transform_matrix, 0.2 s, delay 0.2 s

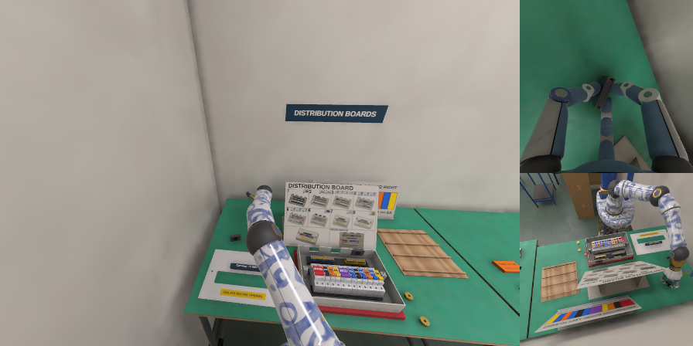R 773 207 29, 49 9 -86, 46 -87 17, 17, tips 0 -18 146, 13 8 145, -13 8 145. Base. Camera 30 158 720, 86 6 -51, 7 -100 0
matrix: 0.736 0.464 0.494 0.773 0.487 -0.869 0.090 0.207 0.471 0.174 -0.865 0.029; gripper: 0.017; thumb: 0.000 -0.018 0.146; index: 0.013 0.008 0.145; middle: -0.013 0.008 0.145
base: 0.000 0.000 0.000

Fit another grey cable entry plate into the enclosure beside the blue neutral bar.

matrix: 0.732 0.471 0.493 0.768 0.493 -0.865 0.094 0.207 0.471 0.174 -0.865 0.038; gripper: 0.000; thumb: 0.000 -0.002 0.138; index: 0.000 -0.002 0.138; middle: 0.001 -0.003 0.137
